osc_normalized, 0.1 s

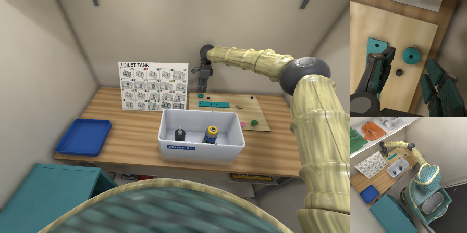R 937 49 99, -1 -1 -100, 99 15 -1, 55. Base. Camera 126 20 702, 63 17 -75, 26 -97 0

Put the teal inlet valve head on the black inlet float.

[0.007, -0.002, -0.056, 0.000, 0.000, 0.000, 0.02, 0.000, 0.000, 0.000]
